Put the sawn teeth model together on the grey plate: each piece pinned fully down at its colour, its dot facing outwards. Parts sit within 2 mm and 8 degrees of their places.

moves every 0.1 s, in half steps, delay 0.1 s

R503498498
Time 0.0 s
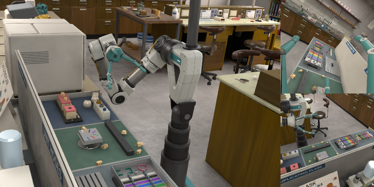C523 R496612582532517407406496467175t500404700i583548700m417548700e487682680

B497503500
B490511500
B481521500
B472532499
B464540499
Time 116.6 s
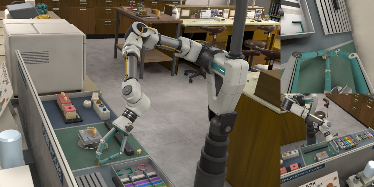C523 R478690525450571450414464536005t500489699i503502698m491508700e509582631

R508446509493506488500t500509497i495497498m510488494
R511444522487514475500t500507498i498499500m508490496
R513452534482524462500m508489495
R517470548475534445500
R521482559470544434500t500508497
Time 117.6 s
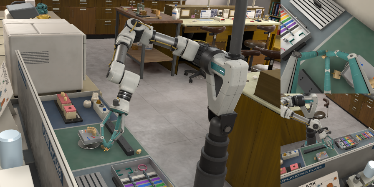C523 R485680541477581446435528570004t500488699i501501698m490506700e504585661

R527496573492560412500t500512496m513486493
R527498573499562412500t500510497i498499499m511487494
R526498571504562412500t500509497i499500500m509489495
R525496569507560414500t500508498i500500501
R525498566512558418500t500509497
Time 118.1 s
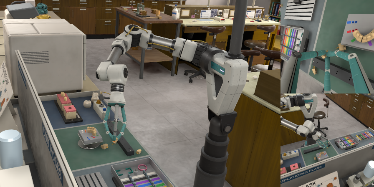C523 R492680556504584446496554584004t500488699i501501697m490506699e503595679

R524498560515550426500
R521498551516542437500
R515498537515532454500
R512500523511522468500
R508502514
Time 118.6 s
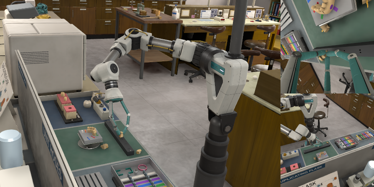C523 R497680568527581448548536580004t500488699i502501698m490506699e505601688

R506508506e500502500
Re500502500
hold
hold
hold
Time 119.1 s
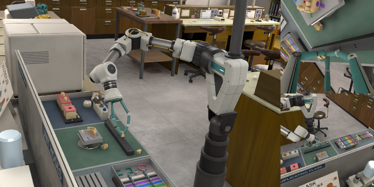C523 R498681569531580449554530579004t500488699i502501698m490506699e505601688

hold
R503498501
R501500502501502502500
R501500502503502501500
R502500503
R503500501503502501500
R503502501
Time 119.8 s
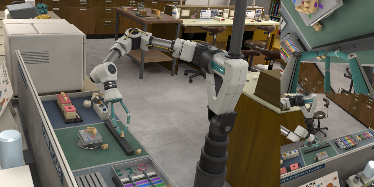C523 R498682570530581449555529579004t500488699i502501698m490506699e505601688

R502504499
R502506499
R502508499
hold
hold
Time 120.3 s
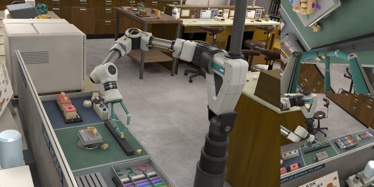C523 R497683570529581450555529578004t500488699i502501698m490506699e505601688

hold
hold
R503500498504504502500
R505502497506508503500
R507504496509512504500
R509504495512512505500t500507498i500499500m508492497
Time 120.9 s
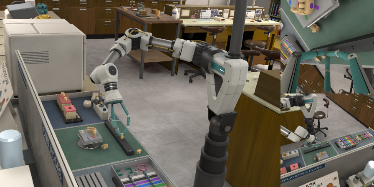C523 R497684570529582450556528578004t500488699i502501698m490506699e505601688

R507502496512510505500t500502499i500499500m503497499
R506498494513506506500t500499500i501500500m499500500
R506496494518502508500i501501500m499500500
R508494493526500513500t500498500i502502500m498501500
R507490489534500517500t500498500i503502500m498501500
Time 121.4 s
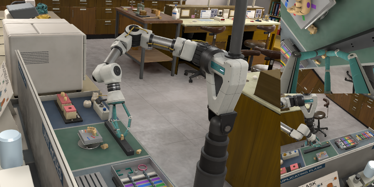C523 R498685570522587456560523576007t500487699i503501698m489508700e505595684

R507490489540500520500t500494500i507504500m495502499
R506488490541500522500i511506501e508416400
R505490492537500520500t500498500m497501500
R505492492530500515500i506503501
R504492495521500511500
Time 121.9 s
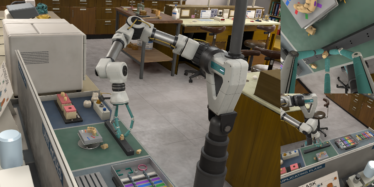C523 R498684570511597479558511581023t500481699i513508699m484510699e505580667

R504486495511494507500
R502474496506484506500
R504468495504468507500
R505464492505452509500
R507474489506430510500
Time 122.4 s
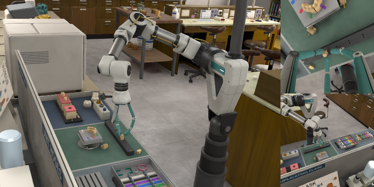C523 R498681570506599488551507586024t500482699i515509700m484510700e507575660

R509484488507414512500
R510492485507404512500e499506470
R508496486507402512500e500506468
R508498486509410511500e499508470
R507498489507422508500e497512476
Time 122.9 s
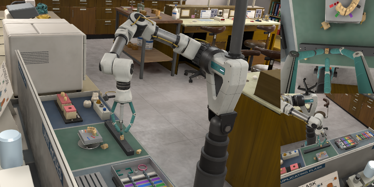C523 R499678568503600495497505600024t500482699i515509700m484510700e507575655

R507498491508442505500
R506498494504460502500
R505498497504478502500
hold
R502498499
